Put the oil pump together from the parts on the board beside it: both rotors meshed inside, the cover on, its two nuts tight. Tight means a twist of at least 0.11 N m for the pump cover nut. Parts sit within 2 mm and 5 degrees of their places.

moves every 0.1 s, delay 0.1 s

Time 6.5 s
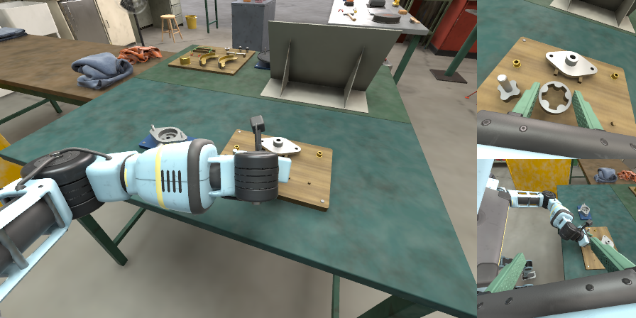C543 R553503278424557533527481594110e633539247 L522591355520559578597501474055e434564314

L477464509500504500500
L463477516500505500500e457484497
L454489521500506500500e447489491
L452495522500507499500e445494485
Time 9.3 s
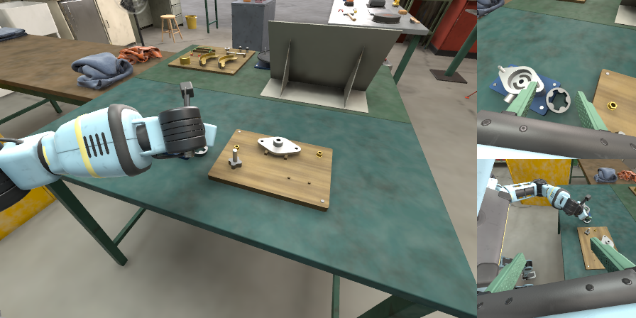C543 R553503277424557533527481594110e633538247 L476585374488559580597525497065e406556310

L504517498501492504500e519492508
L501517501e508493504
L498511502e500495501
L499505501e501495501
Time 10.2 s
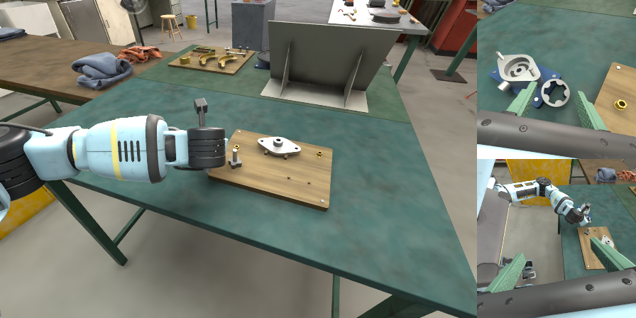C543 R553503277424557533527481594110e633538247 L477592374477557579595529506065e414551314

L498510507
L497511508
L497510508
L498506505
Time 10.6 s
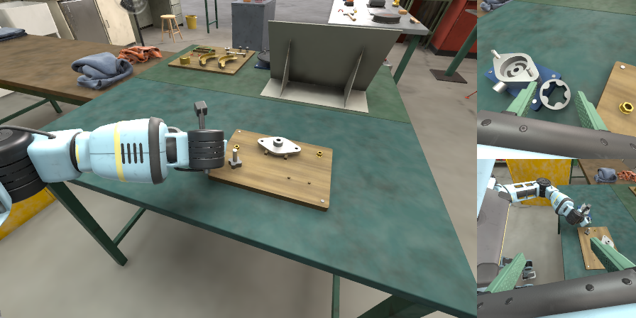C543 R553503277424557533527481594110e633538247 L476596376478557579595529506065e415553313

L500503502
hold
hold
hold
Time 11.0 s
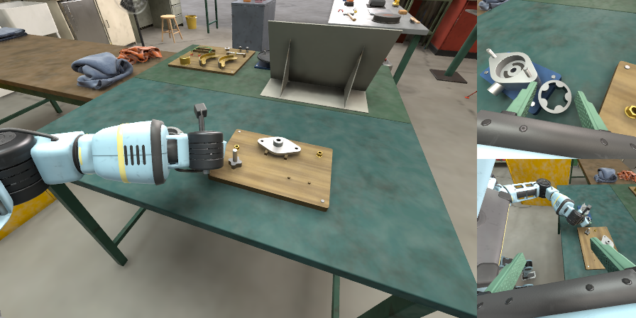C543 R553503277424557533527481594110e633538247 L476597377478557579595529506065e415554313

L500500500500500500460
L500500500500500500460
L500500500500500500460
L500500500500500500490
L500494500500500500490
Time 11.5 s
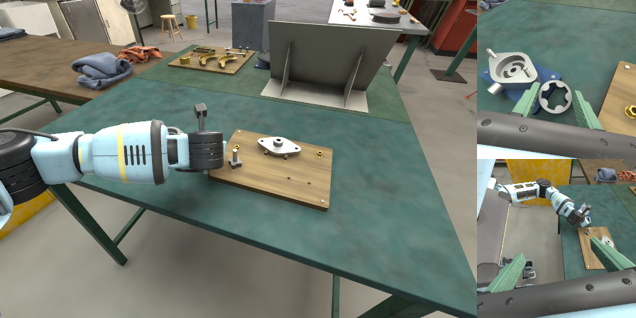C543 R553503277424557533527481594110e633538247 L476597377478557579595529506055e415554313

L500485500500500500490
L497473501500501499500
L493462502499504498500
L487465505497508496500
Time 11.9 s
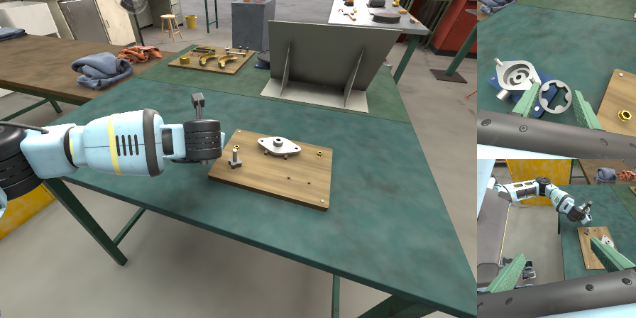C543 R553503277424556533527481594110e633538247 L475587378480558579596528503055e411549313

L482477508496512494500
L478490510495515492500
L477496510494516492500e459493478
L477499509494516492500
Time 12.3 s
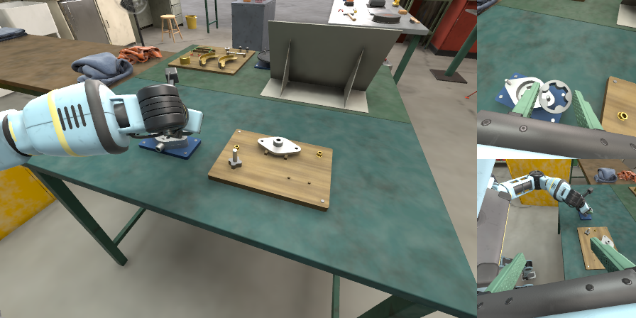C543 R553503277424556533527481594110e633539247 L467581382499564577597519485055e400546308

L477500509495516492500
L477502508495515492500
L478503508495514492500
L484505506496511494500
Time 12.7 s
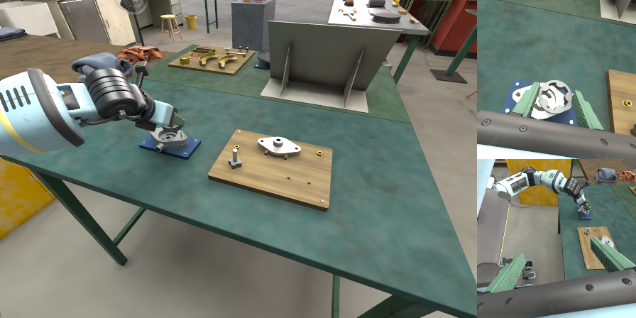C543 R553503277424556533527481594110e633539247 L457581385523569568592506462055e386545299

L490509504498506496500
L496509502500503498500
L499506501
L499502500
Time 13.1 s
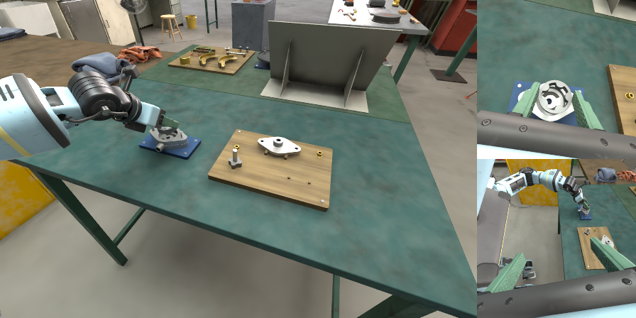C543 R553503277424557533527481594110e633539247 L454585387533569564589500454055e382546296

hold
L500500500
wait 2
L499504500
L498509500499500501500
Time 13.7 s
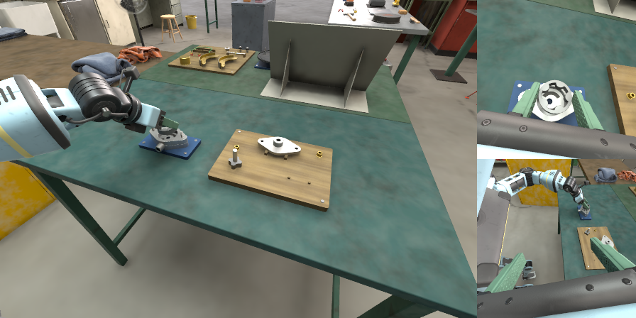C543 R553503277424557533527481594110e633539247 L454585387533569564589501454055e382546296

L498509500
L499506499
L500503499
L500501500
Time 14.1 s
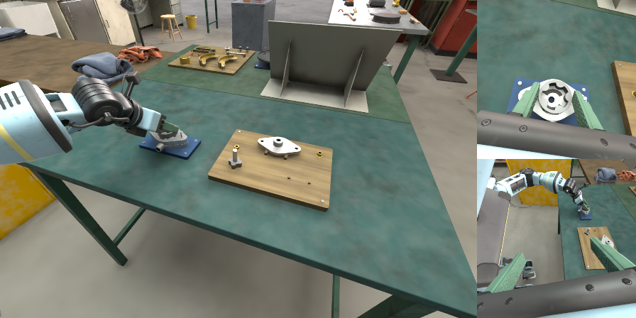C543 R553503277424557533527481594110e633539247 L453589387532570563589501454055e382547296

L500500500
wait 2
L500500500501500500500
L500501499
hold
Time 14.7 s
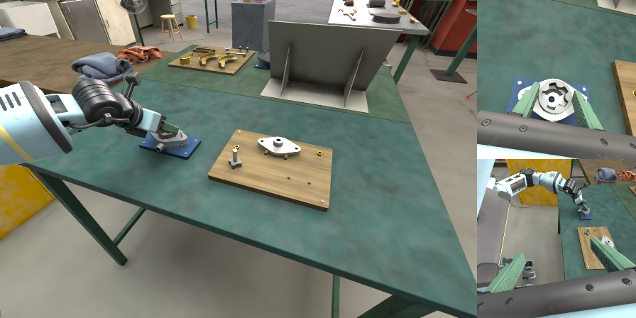C543 R553503277424557533527481594110e633539247 L453589387532570564589501454055e382548296

L500501500
L500502501
L500503500
L500503500
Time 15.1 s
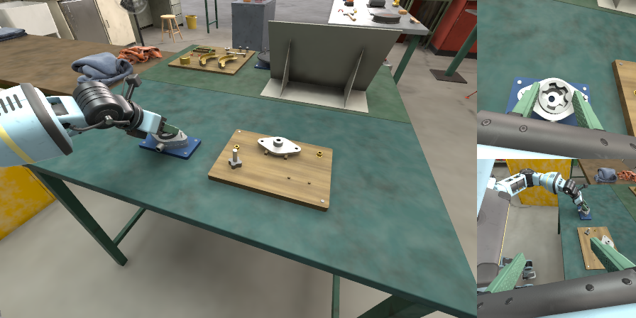C543 R553503277424557533527481594110e633539247 L453590387532570564589501454055e382548296

L500503500
L500502500
L500502500
hold
